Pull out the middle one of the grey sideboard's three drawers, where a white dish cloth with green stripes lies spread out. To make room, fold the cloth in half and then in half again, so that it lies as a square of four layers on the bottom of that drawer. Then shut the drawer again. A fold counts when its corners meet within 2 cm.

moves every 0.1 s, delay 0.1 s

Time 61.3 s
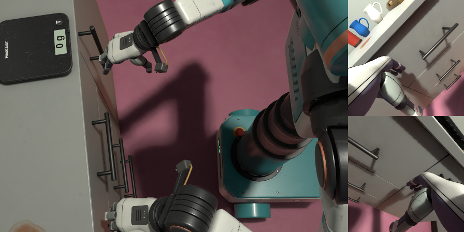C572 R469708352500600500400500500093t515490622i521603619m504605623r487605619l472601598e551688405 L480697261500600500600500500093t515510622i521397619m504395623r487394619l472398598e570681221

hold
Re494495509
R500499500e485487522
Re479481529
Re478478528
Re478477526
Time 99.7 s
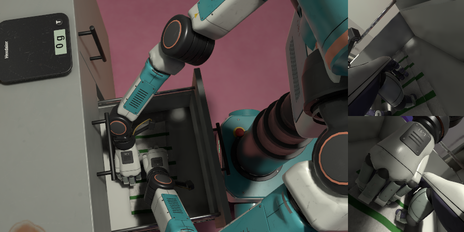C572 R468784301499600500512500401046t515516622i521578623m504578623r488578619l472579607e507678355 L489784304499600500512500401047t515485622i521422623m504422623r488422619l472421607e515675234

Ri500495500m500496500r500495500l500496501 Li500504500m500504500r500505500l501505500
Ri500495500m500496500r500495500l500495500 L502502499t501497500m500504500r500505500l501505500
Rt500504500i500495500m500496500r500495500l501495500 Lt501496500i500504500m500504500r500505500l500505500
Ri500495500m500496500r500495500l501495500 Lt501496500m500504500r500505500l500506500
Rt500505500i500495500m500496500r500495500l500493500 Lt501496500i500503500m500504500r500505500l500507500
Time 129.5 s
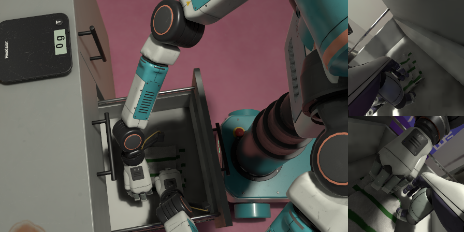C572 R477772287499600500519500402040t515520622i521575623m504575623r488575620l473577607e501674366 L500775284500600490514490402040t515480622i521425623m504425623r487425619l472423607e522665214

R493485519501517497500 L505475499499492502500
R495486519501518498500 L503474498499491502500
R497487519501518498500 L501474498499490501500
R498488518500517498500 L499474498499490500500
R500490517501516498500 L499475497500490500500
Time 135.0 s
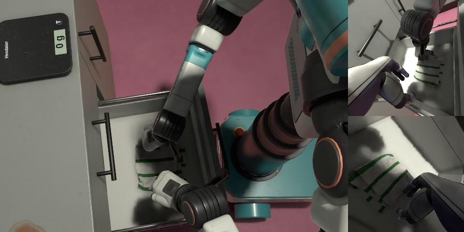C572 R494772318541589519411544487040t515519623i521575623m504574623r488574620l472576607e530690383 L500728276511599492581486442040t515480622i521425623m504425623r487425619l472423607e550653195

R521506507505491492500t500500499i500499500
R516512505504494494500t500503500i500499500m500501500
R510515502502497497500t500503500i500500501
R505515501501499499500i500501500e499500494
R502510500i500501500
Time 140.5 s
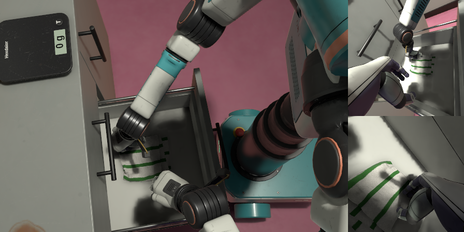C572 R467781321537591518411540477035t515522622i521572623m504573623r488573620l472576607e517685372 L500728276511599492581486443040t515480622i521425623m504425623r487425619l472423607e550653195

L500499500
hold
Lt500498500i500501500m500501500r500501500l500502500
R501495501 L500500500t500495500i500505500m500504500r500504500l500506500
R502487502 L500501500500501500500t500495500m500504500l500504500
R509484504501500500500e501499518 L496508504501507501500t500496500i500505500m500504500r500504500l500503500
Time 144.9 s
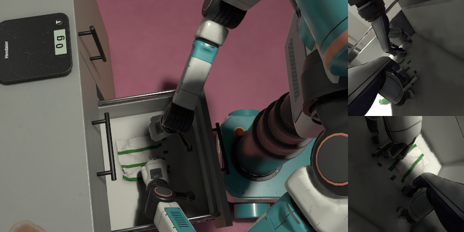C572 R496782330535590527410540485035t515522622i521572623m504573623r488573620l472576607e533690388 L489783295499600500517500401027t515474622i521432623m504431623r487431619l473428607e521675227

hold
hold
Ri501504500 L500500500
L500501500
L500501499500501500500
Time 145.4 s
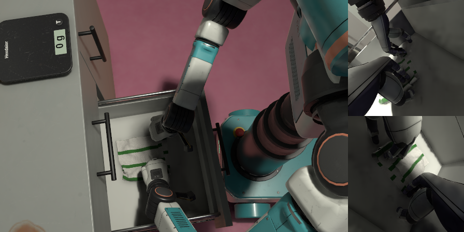C572 R497782330535590527410540485035t515522622i521572623m504573623r488573620l472576607e533690388 L489783295499600500517500401027t515474622i521432623m504431623r487431619l473428607e521675227

Ri500504501 L500500498500503500500
L500500497500503500500
L501500496500503500500
L501500495500504500500
Ri500505500 L500500495500504500500
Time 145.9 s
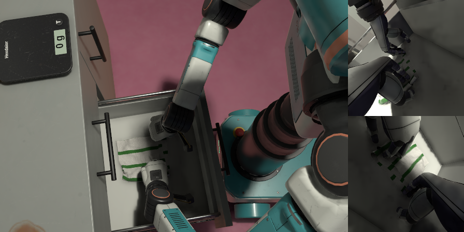C572 R497782330535590527410540485035t515522622i521572623m504573623r488573620l472576607e533690388 L489784294499600500512500401027t515474622i521432623m504431623r487431619l473428607e522676227

hold
Ri500506500
L500500499
hold
Ri501506501
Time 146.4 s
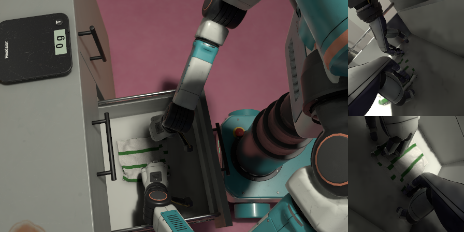C572 R497782330535590527410540485035t515522622i521572623m504573623r488573620l472576607e533690388 L489784293499600500509500400027t515474622i521432623m504431623r487431619l473428607e523676227

hold
L500500501t500496500i500502500m500503500r500502500l500505500
L500500502t500494500i500504500m500505500r500504500l500507500
L500500503t500494500i500504500m500505500r500504500
Ri501507500 L500500504t500494500i500504500m500506500r500504500l500505500
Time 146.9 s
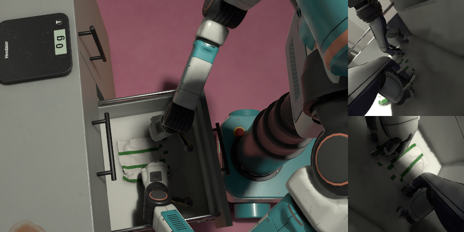C572 R497782330535590527410540485035t515522622i521572623m504573623r488573620l472576607e533690388 L489784293499600500509500400022t515471622i521434623m504434623r487433619l472433607e523676227

L500500504t500495500i500504500m500506500r500504500
L500500503t500495500i500504500m500506500r500504500l500503500
Ri500508500 L500500503t500495499i500504499m500506499r500504500l500503500
Lt500495500i500505499m500506500r500504500
L500500502t500495500m500505500r500504500l500503500
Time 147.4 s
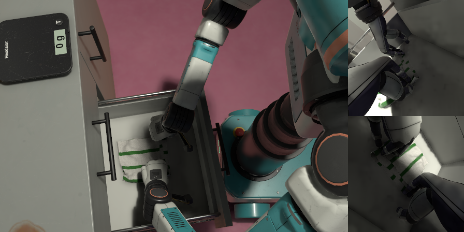C572 R497782330535590527410540485035t515522622i521572623m504573623r488573620l472576607e533690388 L489784295499600500509500400006t515463622i521440622m504442623r487439619l472439607e522676228

Lt500496500i500499500m500505500r500504500
Lt500494499i500502499m500506499r500504500l500503500
Ri501508500 Lt500493499m500507499r500504500l500503500
Lt500493499i500498500r500504500l500503500
Lt501498499i500497501m501502499r500504500l500504499
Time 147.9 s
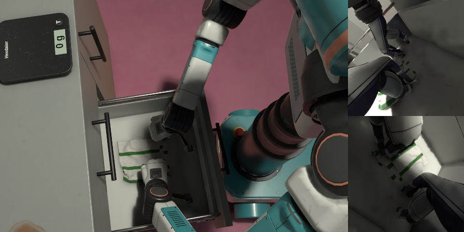C572 R497782330535590527410540485036t515522622i521573623m504573623r488573620l472576607e533690388 L489784295499600500509500400000t514460623i521443621m503447624r487446619l472443608e522676228

Ri501508501 Li500497501r500504500l500505499
Lr500504500l500504499
L500501500i500501500l500503499
hold
hold
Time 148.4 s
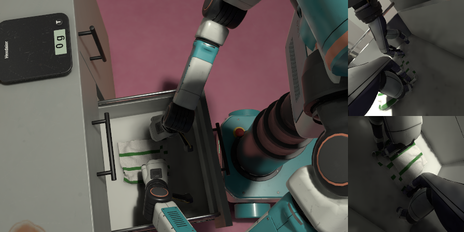C572 R497782330535590527410540485036t515522622i521573623m504573623r488573620l472576607e533690388 L489784295499600500509500400001t515460623i521440622m504448624r487451619l472449606e522676228

Li500503499
Ri501509500 Li500505499
L500500500i500503499
L500499500i500498500
L500498499i500501500
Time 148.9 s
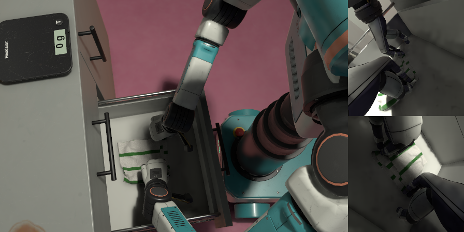C572 R497782330535590527410540485036t515522622i521573623m504573623r488573620l472576607e533690388 L489784295499600500509500400000t515461623i521443622m504448624r487452619l472450606e522676228

L500497498500501500500i500505499
L500498498500503500500i500505499
L500499498500503500500i500505499
L502500497500503500500i500505499
L502500497500504500500i500505498
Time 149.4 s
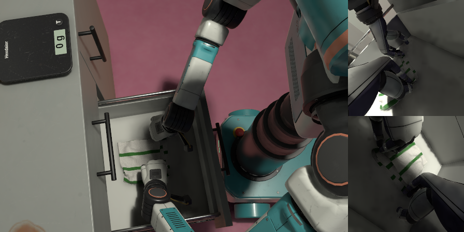C572 R497782330535590527410540485036t515522622i521573623m504573623r488573620l472576607e533690388 L489783295499600500506500400000t515461623i522445621m504448624r487452619l472450606e522676227

L501500498i500505498
Ri501510500 L500500499t502481492i499508497m500506497
Lt504467482i498516494m501511495
Lt507458471i497522489m501514492
hold
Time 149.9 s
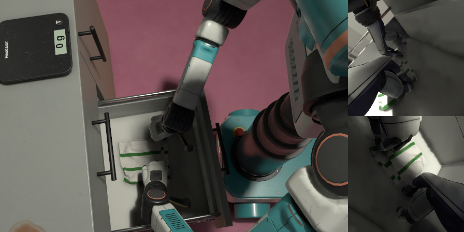C572 R497782330535590527410540485036t515522622i521573623m504573623r488573620l472576607e533690388 L489783294499600500502500400000t515460623i521447621m504448624r487452619l472450606e522676227

Lt508459472
hold
hold
Ri500509501
hold
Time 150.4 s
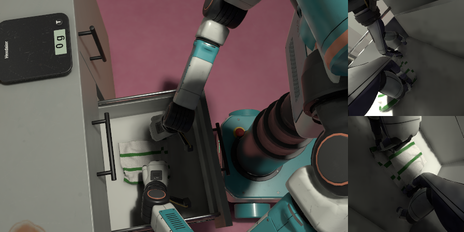C572 R497782330535590527410540485036t515522622i521574623m504573623r488573620l472576607e533690388 L489783294499600500502500400000t515458622i521446621m505448624r487452619l472450606e522676227

Ri500509500
hold
hold
hold
Ri501509500 L500500500
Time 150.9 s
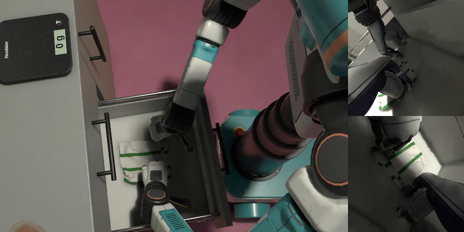C572 R497782330535590527410540485036t515522622i521573623m504573623r488573620l472576607e533690388 L489783294499600500502500400000t515458622i522446621m505448623r487452619l472450606e522676227

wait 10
Ri501509501
hold
hold
Ri501510500 L500500502
R501500501 L500500503
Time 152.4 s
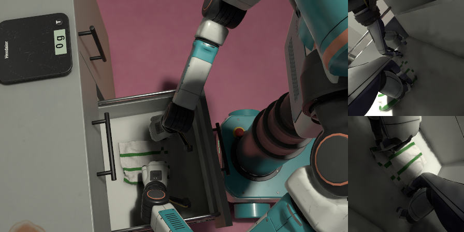C572 R497782330535590527410540485035t515522622i521572624m504573623r488573620l472576607e533690388 L489783294499600500502500400000t514458622i522447621m505448623r487452619l472450606e522676227

R501494501i501510499 L499501503
R500486501i501509499 L499501502
R498481500i500499499 L500501501
R491482497499501501500i499493499 L500501501
R475489493497501502500i499492499
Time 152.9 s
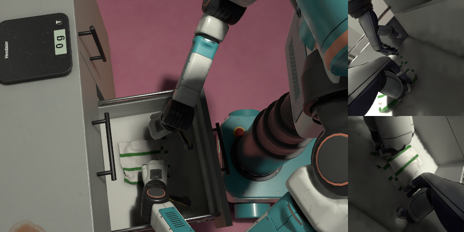C572 R496776330535590527410540485039t515522622i522580623m504573623r488573620l472576607e533690391 L489784295499600500502500400000t514458622i522447621m505448623r487452619l472450606e522676228

R461496490496502503500e480496488
R455500488496502504500e478495483
R455500487496502505500e480496481
R455500487496502505500e481495480
R455500488496503504500
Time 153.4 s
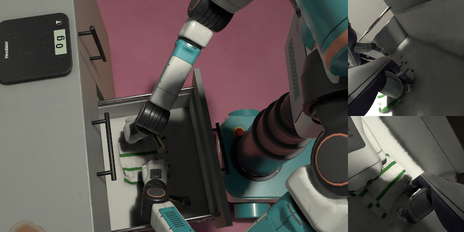C572 R474774324530593519407533486036t515522622i521573623m504573623r488573620l472576607e524687385 L489784295499600500502500400000t514458622i522447621m505448623r487452619l472450606e522676229

R456500488495503504500
R461503489496502504500
R475511494498501503500
R489515498499500502500
R497510500
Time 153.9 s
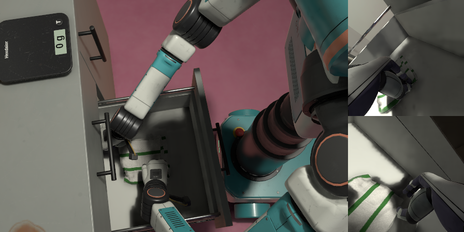C572 R455778319526596512405527487036t515522622i521573623m504573623r488573620l472576607e515684371 L489784295499600500502500400000t514458622i522447621m505448623r487452619l472450606e522676228

hold
hold
R501500500
R501501500
R501506499
R502509498
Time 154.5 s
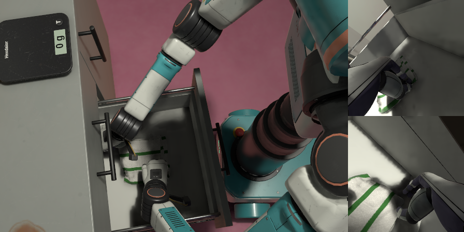C572 R455780319525596512404526487036t515522622i521573623m504573623r488573620l472576607e514684369 L489784295499600500502500400000t514458622i522447621m505448623r487452619l472450606e522676228

R502508499
R503506500
R505503501 L500500499
R507502501
R509502502
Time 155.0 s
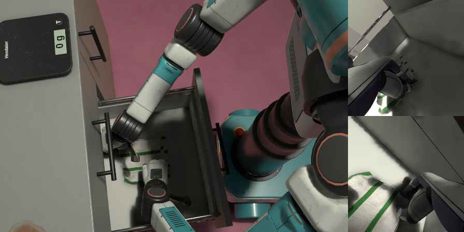C572 R456783319524596512404526487036t515522622i521573623m504573623r488573620l472576607e515685366 L489784295499600500502500400000t514458622i522447621m505448623r487452619l472450606e522676229

R510501502
R509502502
R508502502
R506501502i501501501
R504501502t500505499i500499500m500499500r500497500l500496500
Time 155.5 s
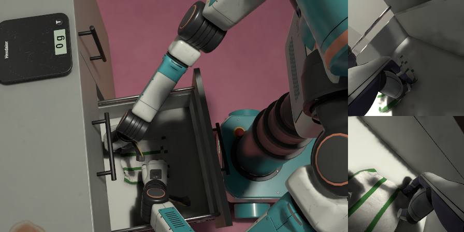C572 R459783319524596512404525487036t515522622i521574623m504573623r488573620l472576607e518686369 L489784294499600500502500400000t514458622i522447621m505448623r487452619l472450606e522676228

Rt500510498i500496500m500498500r500495500l500495500
Rt500507499r500495500l500495500
Rm500498500l500497500
Ri500498500m500498500r500497500l500497500
R501501501500500501500t500499501l500497500
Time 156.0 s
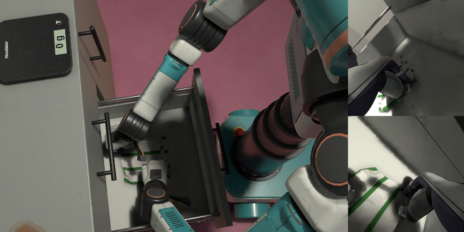C572 R460783319524596512404526487026t515529621i521571623m504571623r488568620l472570608e518686370 L489784295499600500502500400000t514458622i522447621m505448623r487452619l472450606e522676228

R502502502499500504500r500497500
R503502502499500507500m500499500l500498500
R503502501499499509500e508504508
R503503501499499511500i500499500m500499500r500499500l500498500
R503503501498499511500m500499500
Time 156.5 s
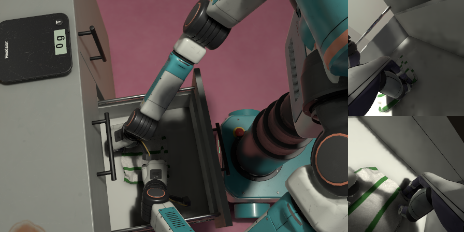C572 R460784320515598511402516486025t515529622i521569623m504569623r488565620l472567608e521688373 L489784295499600500502500400000t514458622i522447621m505448623r487452619l472450606e522676228

R503502501498499508500
R501501500499500504500m500499500r500499500
R500501500
hold
hold
